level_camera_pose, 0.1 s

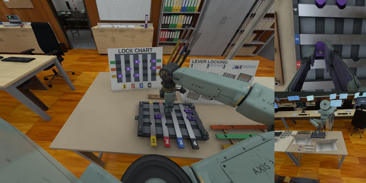R 192 460 345, 19 98 -7, -6 -7 -100, 21. Base. Camera 515, 0 68 73, 100 0 0
R548615336519598493494493400021 B500500500

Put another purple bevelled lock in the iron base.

R548613336519598493494494400021
